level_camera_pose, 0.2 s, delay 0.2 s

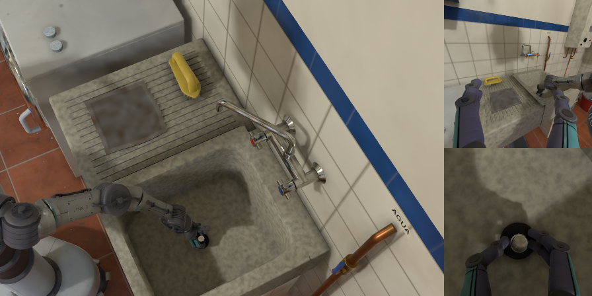R 16 1719 478, 45 89 -12, -6 -10 -99, 21, tips 0 -16 95, 8 18 97, -8 16 96. L -577 1225 718, 100 7 0, 0 6 -100, 83, tips 0 50 96, 8 -49 97, -8 -49 97. Camera 1738, 4 91 42, 100 -5 0
R504930369545589488494490401021t500500500i500500500m500500500 L356806430600507500500506400083t500500500i500500500m500500500

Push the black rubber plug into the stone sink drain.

R504932369545589488494490401029t500495502m500504502
